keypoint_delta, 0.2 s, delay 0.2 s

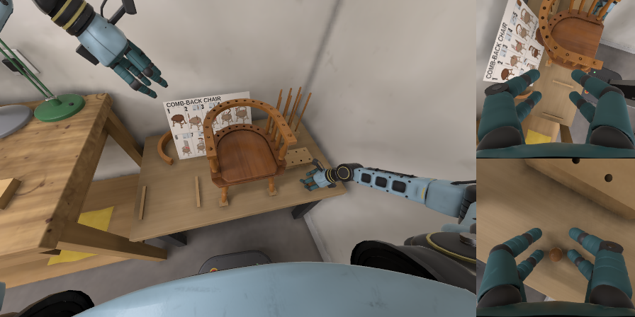R 340 694 364, -29 90 33, 75 0 66, 36, tips 19 -26 131, 19 26 131, -19 26 131, -19 -26 131. L -205 204 375, 42 88 23, 49 0 -87, 42, tips 18 29 131, 19 -29 131, -19 -29 131, -19 29 131. Base. Head -8 54. Camera 718, 0 81 58, 100 0 0

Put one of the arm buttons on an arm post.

R500500500510501508492501492t500507500i500493500m500492500r500508500 L500500500502500496498500504t500501500i500500500m500499500r500500500 B500500500
